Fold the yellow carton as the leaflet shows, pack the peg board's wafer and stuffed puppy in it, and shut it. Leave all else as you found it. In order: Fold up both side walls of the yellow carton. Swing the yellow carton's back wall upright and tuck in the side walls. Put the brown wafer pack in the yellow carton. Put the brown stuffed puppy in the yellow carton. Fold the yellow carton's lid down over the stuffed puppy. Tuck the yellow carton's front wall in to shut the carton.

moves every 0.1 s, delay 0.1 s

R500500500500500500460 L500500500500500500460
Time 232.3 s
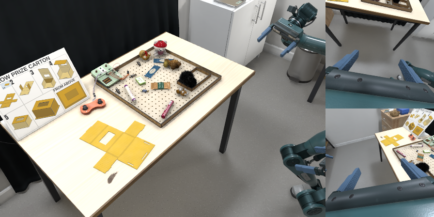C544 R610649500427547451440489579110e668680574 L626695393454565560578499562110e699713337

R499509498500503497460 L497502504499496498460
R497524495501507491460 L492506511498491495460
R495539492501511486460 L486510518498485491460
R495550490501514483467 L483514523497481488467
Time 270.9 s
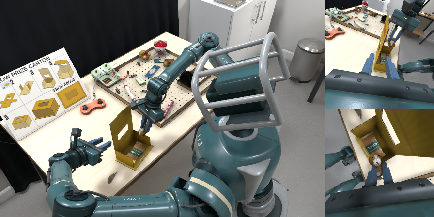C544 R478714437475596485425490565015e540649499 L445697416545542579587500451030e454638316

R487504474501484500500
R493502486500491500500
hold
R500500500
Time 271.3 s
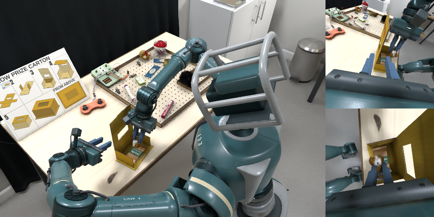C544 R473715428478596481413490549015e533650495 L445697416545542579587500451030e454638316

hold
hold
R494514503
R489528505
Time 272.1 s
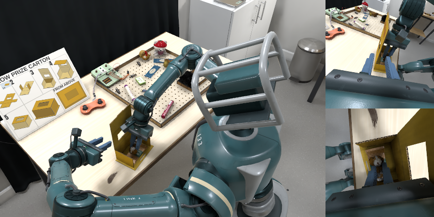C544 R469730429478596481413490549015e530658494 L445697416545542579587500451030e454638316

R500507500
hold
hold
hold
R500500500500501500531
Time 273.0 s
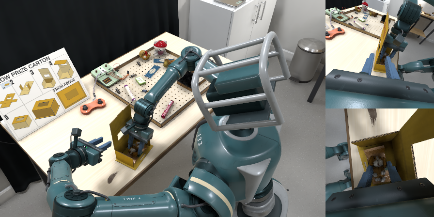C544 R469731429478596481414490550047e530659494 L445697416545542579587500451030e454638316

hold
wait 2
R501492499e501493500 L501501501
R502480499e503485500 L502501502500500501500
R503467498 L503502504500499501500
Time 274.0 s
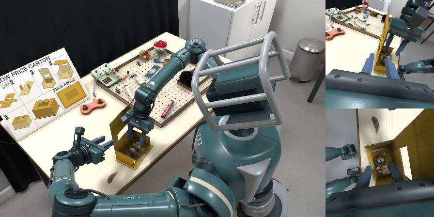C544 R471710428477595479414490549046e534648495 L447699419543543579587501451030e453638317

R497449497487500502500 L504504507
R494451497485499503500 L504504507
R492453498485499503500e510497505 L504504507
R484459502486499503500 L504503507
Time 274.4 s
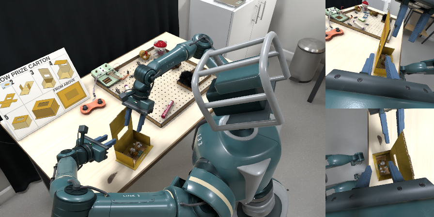C544 R470688426474588461413497550046e540646499 L449700422543543579587502451030e452639320

R470468509487500505500 L504503507
R460480516490500505500 L503504507
R456490520494500504500 L504505507
R457500521497500503500 L504504507
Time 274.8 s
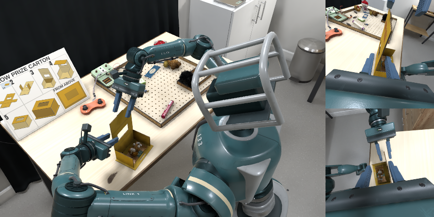C544 R456676431470579446413500549046e535650497 L451702425543543579587502452030e451640322

R461510521498500502500 L504503507
R470515517 L503503506
R480518511 L503503505
R490515505 L502502503
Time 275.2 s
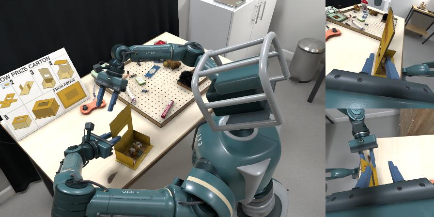C544 R441680439469577444413500549046e528655492 L452703428543543579587502452030e451641325

R496508502500501500500
hold
hold
hold
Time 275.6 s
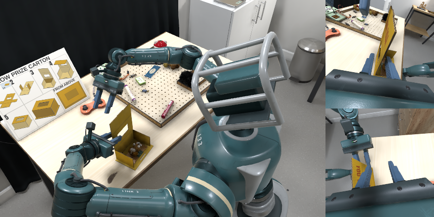C544 R439683440468577444413500550046e528656492 L453704428543543579587502452030e451641325

hold
R501502500500500500540 L500500500500499500470
R501504500500500500540
R502505499500500500540
R504503498500500500540
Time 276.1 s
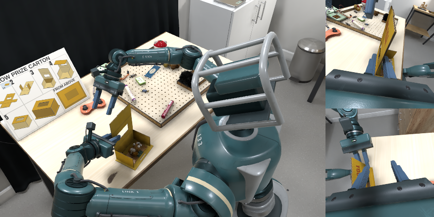C544 R440684439468577444413500550073e528657492 L453704428542543580588502452005e451641325

R507502496500500500540
R510501494500500500532
R512501493
R513502493
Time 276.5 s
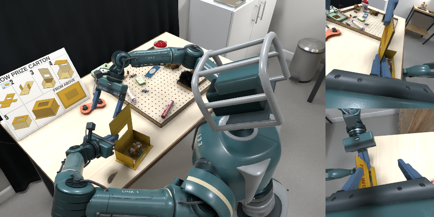C544 R444685437468577444413500550104e531657495 L453704428543543580588502452002e451641325

R514504492
R515507491e508499506
R515510491e508500506
R514512491
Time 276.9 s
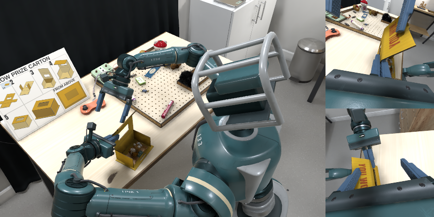C544 R449688434467576445414499550109e534657498 L453704428543543579587503451002e451641325

R512514492
R510516494
R507517496
R505517497 L498500500500498500500
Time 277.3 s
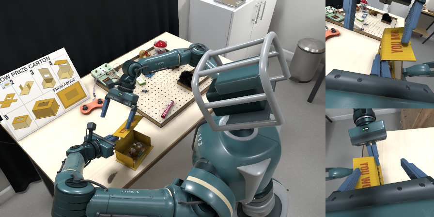C544 R453694432467576444414500550109e537659499 L453704428543543579587503451002e451641325

R505514496 L500500499502499504500
R507511495 L503500498505499508500
R510512494 L506501497507499512500
R512513493 L508501496508500514500e502504484
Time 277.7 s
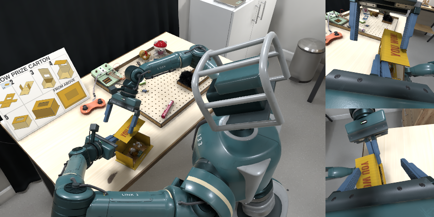C544 R456698430468576444413500550110e538661501 L455704427537542583587516453002e451642320

R511514493 L508502496509500515500e502504486
R511515494 L509503496509501516500e502506485
R510516495 L509503496510501516500e501513482
R509516495 L509504496510501516500e500520482
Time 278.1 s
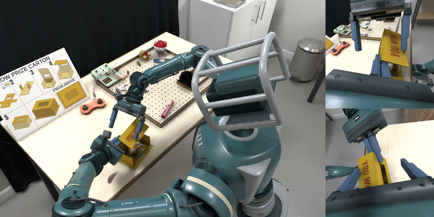C544 R461704427468576444413500550110e540663502 L458705425526539588580543457002e452646313

R507516496 L509505496510501516500e500524480
R507517496 L509506496510501516500e500530481
R505517497 L509506497510501516500e502536480
R504517497 L508506497510501515500e504539480
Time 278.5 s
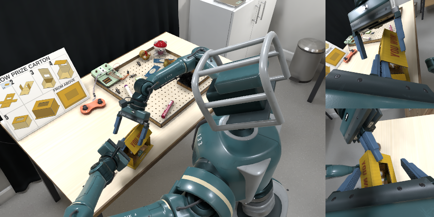C544 R464711426468576444413500550110e541666503 L461708424518532593565567464002e452659305

R503518498e499504500 L507506497510501515500e506539483
R503517499e500504501 L506506497510500515500
R502516499 L505507497509500514500
R501515500 L504506498508501512500
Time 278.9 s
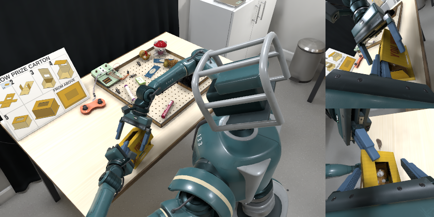C544 R465718425468576444413500550110e541668503 L464711422511524597547584474002e456677297

R500512500 L504505498507501511500
R499510500 L503504498506500509500
R499506500 L502502499
L501500500501501501500
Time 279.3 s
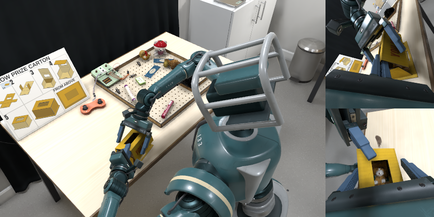C544 R465722425468577444413500550110e541670503 L464713422508518598536591480002e460686295

hold
hold
R501499502 L501499500501500500515
R503497504
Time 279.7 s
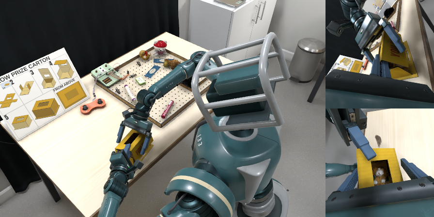C544 R466722425468577444413500550110e541670503 L465713422508518598535591480003e460686295

R502497503 L500499497
R500498501 L500499494
L498498485
L497496476
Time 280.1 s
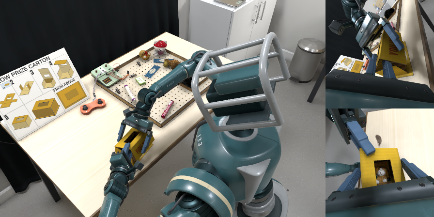C544 R466721426468577444413500550110e542670503 L464712419509518598535592480017e461684292

R500502500 L497495470e511472478
R500504500 L497495470e512470478
R500507500 L497495474
R500509500 L498496478
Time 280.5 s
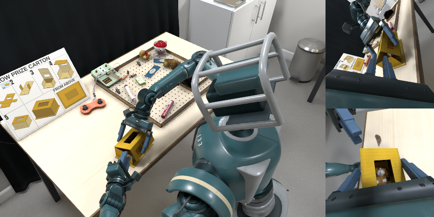C544 R466723426468576444413500550110e542671503 L463710406508518598535592481017e467673282

R501511500 L498497482
R501512500 L498498487
R500512499 L499499493
R500510499 L500500497
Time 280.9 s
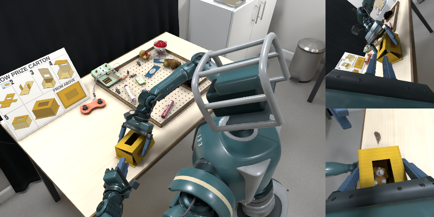C544 R466727426468577444413500550110e542673503 L463709400508518598535592481017e471671278

R500508500
R500506500
R500504500
hold
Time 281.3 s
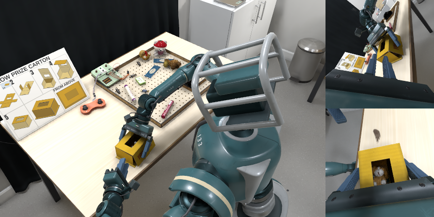C544 R466729426468577444413500550110e542674503 L463709400509518598535592481017e471671278

hold
R500501500500500500490
R500502500500500500490
R500503500500500500490
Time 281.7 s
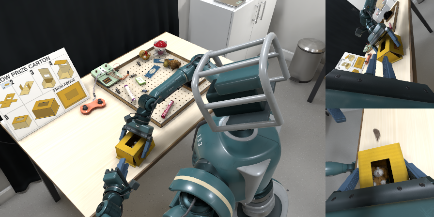C544 R466730426468577444413500550101e542674503 L463709400509518598535592481017e471671278

R500504500500500500492
R500505500
R500506500500500500493
R500507500
R500508500
R500509500
hold
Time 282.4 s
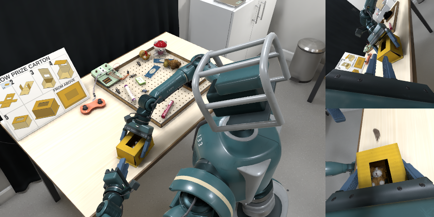C544 R466730426468577444413500550100e542674503 L463709400509518598535592481017e471671278

hold
R500505500500500500509
R500502500
R500501500
hold
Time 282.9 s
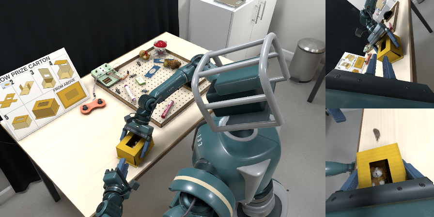C544 R466730426468577444413500550100e542674503 L463709400509518598535592481017e471671278

hold
R500501500500500500492
R500502500
R500503500
R500505500
R500506500
R500507500
R500509500
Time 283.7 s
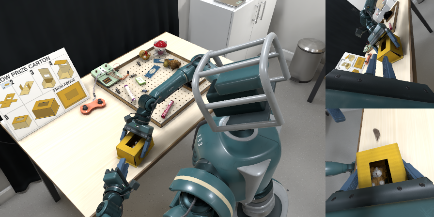C544 R466730426468577444413500550100e542674503 L463709400509518598535592481017e471671278

hold
R500510500
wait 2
R500507500500500500509
R500503500
R500502499
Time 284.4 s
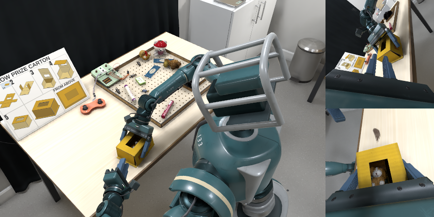C544 R466730426468577444413500550101e542674503 L463709400509518598535592481017e471671278

hold
hold
R500502500500500500490
R500503500
R500504500
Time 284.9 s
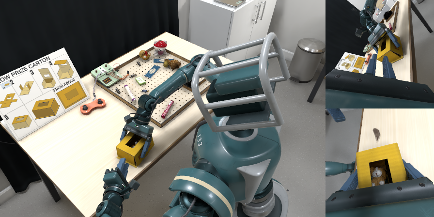C544 R466730426468577445413500550100e542674503 L463709400509518598535592481017e471671278

R500506499
R500507499
R500508499
R500510500
hold
R500511500
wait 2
R499507500500500500514
R498503500500500500503
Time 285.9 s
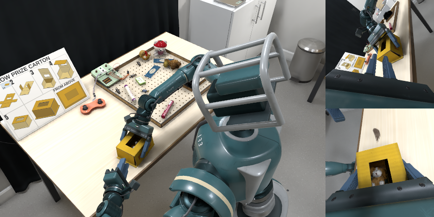C544 R466730426468577445413500550101e542675503 L463709400509518598535592481017e471671278

R498499500
R498495500
R499493500
R500494500
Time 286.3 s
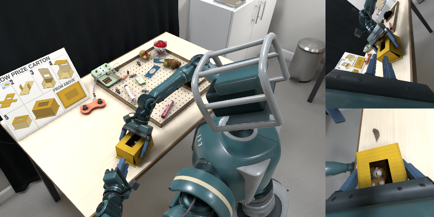C544 R466729426468577445413500550103e541674503 L463709400509518598535592481017e471671278

hold
hold
hold
R500500500500500500490
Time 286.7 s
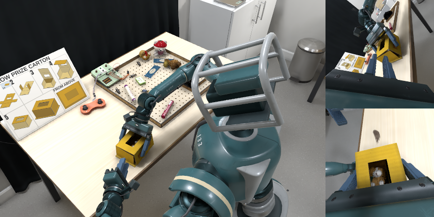C544 R466728426468577445413500550103e542674503 L463709400509518598535592481017e471671278

hold
hold
hold
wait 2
R500500500500500500494
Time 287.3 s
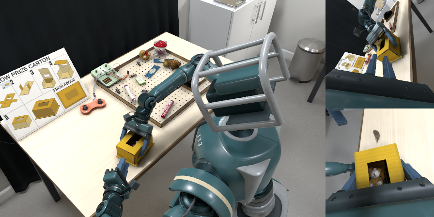C544 R466728426468577445413500550095e542674503 L463709400509518598535592481017e471671278

hold
hold
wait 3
R500501500
R500503500
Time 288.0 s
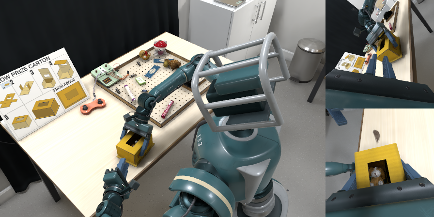C544 R466728426468577445413500550094e542674503 L463709400509518598535592481017e471671278

R500504500
R500504500
R500504500
R500505500
